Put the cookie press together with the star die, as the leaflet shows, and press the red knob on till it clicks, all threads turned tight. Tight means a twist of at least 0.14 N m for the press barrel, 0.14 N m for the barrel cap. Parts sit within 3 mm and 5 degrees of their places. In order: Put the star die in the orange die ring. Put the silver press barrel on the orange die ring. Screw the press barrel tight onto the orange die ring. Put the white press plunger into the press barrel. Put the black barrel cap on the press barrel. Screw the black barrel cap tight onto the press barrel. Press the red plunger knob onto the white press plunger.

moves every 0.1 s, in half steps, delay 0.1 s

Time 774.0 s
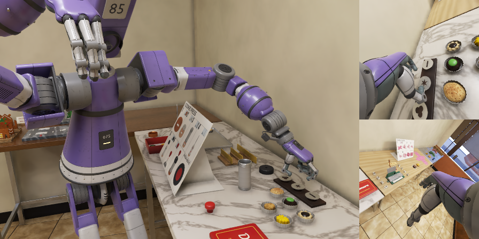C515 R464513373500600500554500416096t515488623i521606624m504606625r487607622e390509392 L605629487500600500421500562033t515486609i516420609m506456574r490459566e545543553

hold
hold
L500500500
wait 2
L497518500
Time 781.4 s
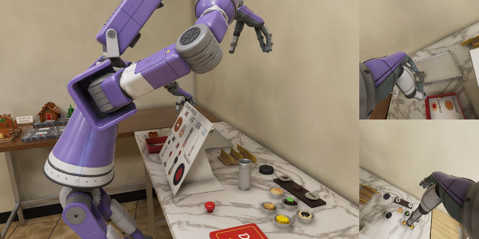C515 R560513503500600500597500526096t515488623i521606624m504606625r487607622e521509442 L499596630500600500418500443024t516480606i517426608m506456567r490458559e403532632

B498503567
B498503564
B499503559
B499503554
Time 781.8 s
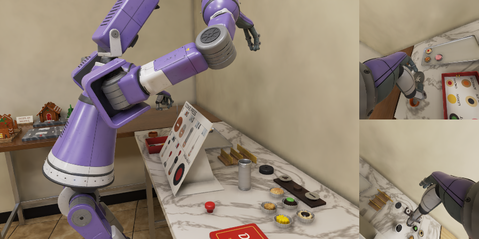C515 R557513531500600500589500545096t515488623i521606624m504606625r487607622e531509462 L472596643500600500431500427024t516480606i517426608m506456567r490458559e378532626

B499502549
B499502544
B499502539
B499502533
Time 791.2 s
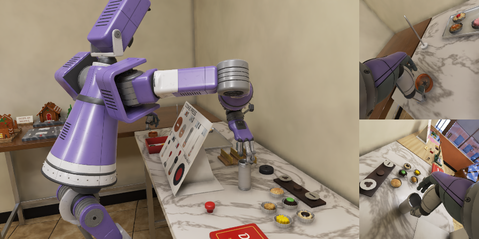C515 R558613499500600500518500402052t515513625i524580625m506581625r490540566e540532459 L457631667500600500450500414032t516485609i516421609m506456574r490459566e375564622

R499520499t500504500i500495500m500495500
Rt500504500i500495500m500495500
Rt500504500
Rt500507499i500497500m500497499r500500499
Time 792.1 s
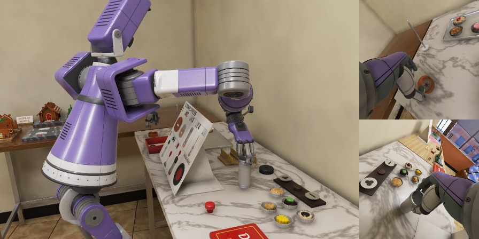C515 R558607499500600500525500403042t515519624i524575625m506576625r490540562e539531456 L457621667501600500450500413032t516485609i516421609m506456574r490459566e373560623

R499422501499468501500t502520495i499488498m500489497r500500497 L499394499e491456508
R499426501499466501500t502515497i499491499m500492498r500500497 L500398500
R500444500500474500500t501511498i499493499m500494499 L500422500
R500460500500482500500t501509499i499495499m500495499r500501497 L500446500
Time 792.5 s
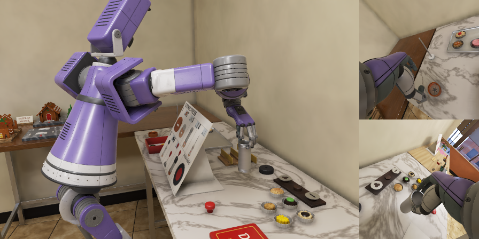C515 R558593499500600500545500410043t515517624i524575625m506576625r490540559e536526450 L457602667501600500450500414032t516485609i516421609m506456574r490459566e372553624

R500478500500490500500t500507499i499496499m500496499r500501498 L500472500
Rt500508499r500502499 L500488503
Rt501513498i499494499m500494499
Rt501520497i499490499m500490498
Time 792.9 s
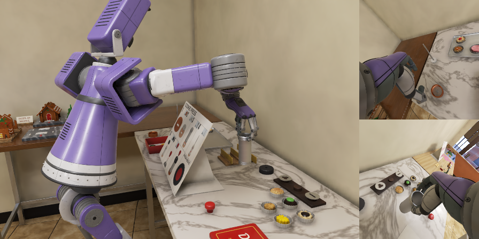C515 R558589499500600500550500414044t515517624i524575625m506576625r490542557e536526449 L457596667500600500450500414032t516485609i516421609m506456574r490459566e372552624

Rt502525495i498487498m500488497
Rr500500499
R500498500t501520496i499490498m500490497
Rt501515497i499492499m500492498
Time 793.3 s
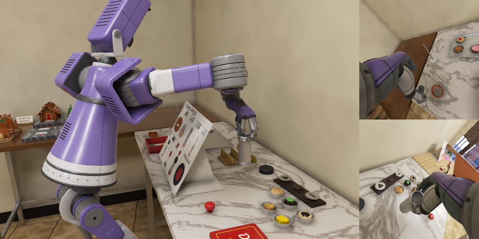C515 R558589499500600500550500413043t515517624i524575625m506575625r490543556e536526449 L457596667500600500450500414032t516485609i516421609m506456574r490459566e372552624

Rt501511498i499494499m500495498
Rt501509499i499495499m500495499r500501500 B502503503
Rm500496499 B506508509
Rt501514498i499493499m500494499 L500502503 B510513515
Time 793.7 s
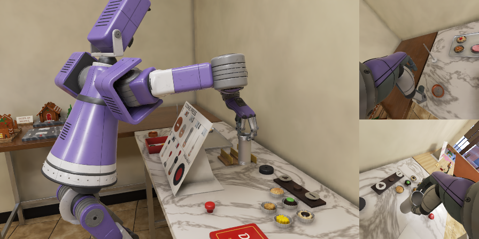C515 R558589502500600500551500414044t516516624i524575625m506575625r490543556e536526452 L455596669500600500451500413032t516485609i516421609m506456574r490459566e370552625

Rt501518497i499491499m500492498 B514518520
Rt501519497m500491498 L500502503 B517524526
Rt501518497 B520528531
Rt501516497i499492498m500492498 B522531535
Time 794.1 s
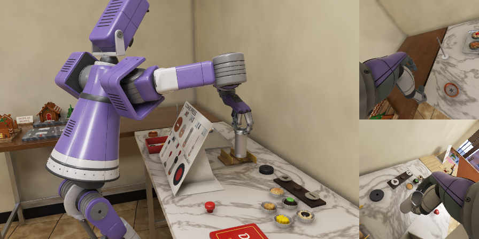C515 R557589528500600500559500419043t516517624i524575626m506575625r490544556e539526473 L440596685500600500459500409032t516485609i516421609m506456574r490459566e361552633

R500500503t500513498i499493499m500494499 B524534537
Rt500510499i499494499m500495499 B525536539
B526537540
Ri499495499 B525536540
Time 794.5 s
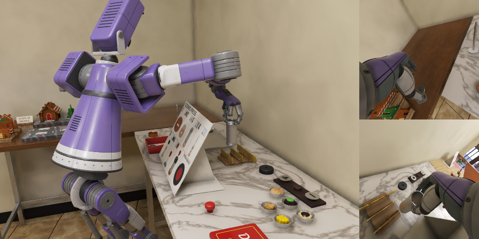C515 R552589563500600500568500427044t515516625i524575625m506575626r490544556e541526505 L416596705501600500470500405032t516485609i516421609m506456574r490459566e345552643

Rt500510499 B525536540
B524535538
B522532535
Rt501512498i499494499 B520529532
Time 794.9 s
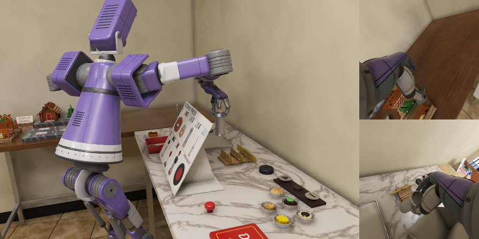C515 R544589592500600500575500434044t515516625i524575625m506575626r490544556e539526537 L395596719501600500480500402032t516485609i516421609m506456574r490459566e328552651

B518524527
B514519522
Rt501513498m500494498 B511515517
Ri499493499 B507510511
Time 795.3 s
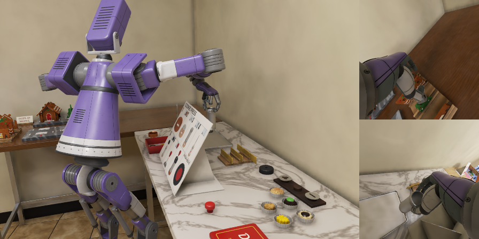C515 R537589612500600500580500440043t515517625i524575625m506575625r490544556e536526556 L378596728501600500487500401032t516485609i516421609m506456574r490459566e317552655

Rt501514498m500493498
Rt501515497
L502498496501500501500
Ri499492499 L501498499
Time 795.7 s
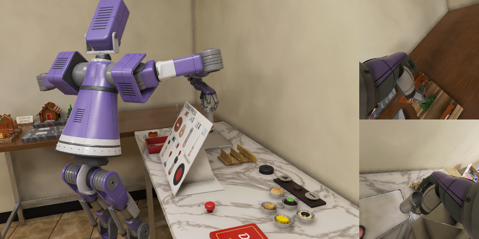C515 R537589613500600500580500440043t515517624i524575625m506575625r490544556e535526558 L377596728500600500487500401032t516485609i516421609m506456574r490459566e316552655

Rt501515498
Rt501517497i499491499m501492498
hold
Rt501516497i499492498
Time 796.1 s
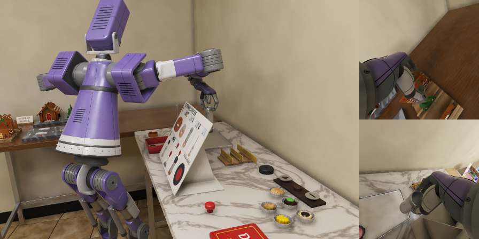C515 R536589613500600500580500440043t515517624i524575626m506575625r490544556e535526558 L377596728500600500487500401032t516485609i516421609m506456574r490459566e316552656

Rt501514498i499493499m500493499
Rt501513499i499494499m500494499
Rt501513498
Lt500502502i499498504
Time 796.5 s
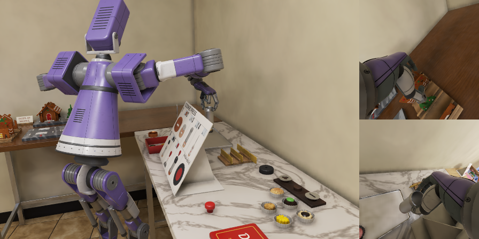C515 R536589613500600500580500440044t515517625i524575625m506575626r490544556e535526558 L377596728500600500487500401032t516485609i516421609m506456574r490459566e316552656

Lt501508510i498490512
Lt501517514i499481514
Lt498522511i501479509
Lt500518504i502489503
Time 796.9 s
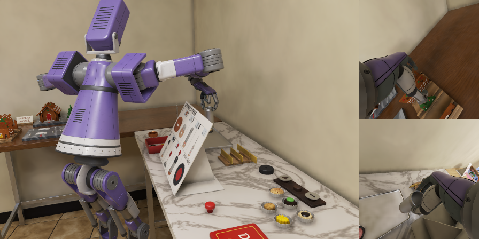C515 R536589613500600500580500440043t515517624i524575625m506575626r490544556e535526558 L377596728500600500487500401060t516502623i514400624m506456574r490459566e316552656

Lt500509501i501495500
Lt500504500
hold
hold
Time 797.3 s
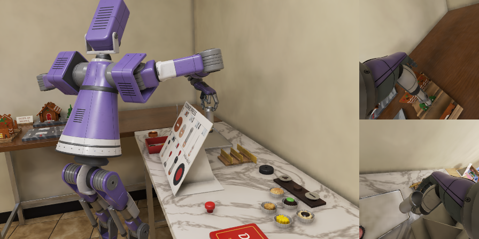C515 R536589613500600500580500440043t515517624i524575625m506575626r490544556e535526558 L377596728500600500487500401072t516512623i515395624m506456574r490459566e316552656

R485488511500492500500t501512498m500494498 L518506490500508494500t500498501i500502501
R466480522500480500500t501511498 L537514478498520489500t500493501i500507501
R441490540500466500500i499494499 L555524469494530481500t500488501i500511501
R419508554500454500500t501513498i499493499 L571530460493536474500t500486501i500507501
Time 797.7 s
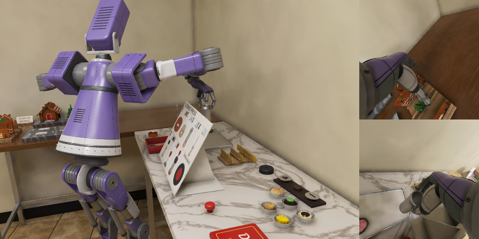C515 R529586618500600500588500452044t516516624i524575625m506575625r490544556e535524563 L385599724508600497474500403063t515507624i515403625m506456574r490459566e315553655

R409520561500448500500t501517498i499492499m500493498e486482577 L582534456491542473500i500506500
R405524565500444500500t501518497i498491499m500492498e482482584 L587534451489546473500t500501500i500506501
R405526565500444500500e477488585 L589536452484544474500t500485501i501525500m500500498r500500498
R403526566501442501500t501515497i499492498 L592538452483544475500t500501499i500501500m500500501r500501500
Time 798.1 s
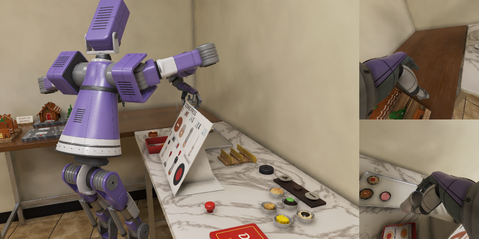C515 R509591632501600500600499491043t516517624i524575626m506575625r490544556e531521581 L404606713525595483445500417046t515496626i515415626m506456574r490459566e318558656

R402526567500442503500t501513498i499493498m500494498 L592536452481546476500t500504498m500500501
R403528566500444503500t501511499i499495499m500495499 L592538452479546476500t499509498m500500501r500500501
R403526566501442501500t501512498i499494499 L593538454476546479500t500502500i500501500
R408526565501444501500t501517497i499492499m500492498e454504571 L591538455477544483500t500478500i501524498m500500498r500499498
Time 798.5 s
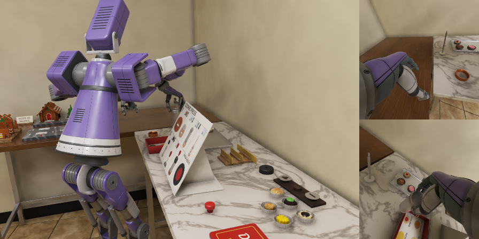C515 R488597646500600499594500534044t516516625i524575625m506575625r490544556e522522600 L424614702530586459420500440051t515499625i515411626m506456574r490460566e332571661

R405526567501444501500t501518497i499491499 L597538453475546485500t500499500i500499500m500500499r501500500
R405526565501444501500 L594538452474546486500t500503499m500500501r500500501
R409524563501446501500t501517497 L589534455475542490500m500500501
R416522559501450501500t500515498i499492499 L583532457476538492500
